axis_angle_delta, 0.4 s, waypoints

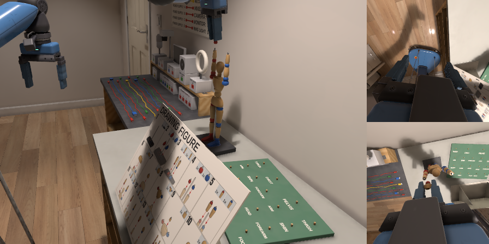R 683 -512 1197, 7 -16 -98, -91 -41 0, 19. L 513 13 1061, 0 0 -100, 0 -100 0, 94. Base. Camera -329 -408 1325, 91 0 -41, 1 -100 3

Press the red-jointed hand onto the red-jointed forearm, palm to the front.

right position: 1.4 -0.2 -0.5; rotation: 0.11 0.18 0.98 0.4; gripper: 0.0
left position: 0.0 0.1 0.0
base: 0.0 0.0 0.0
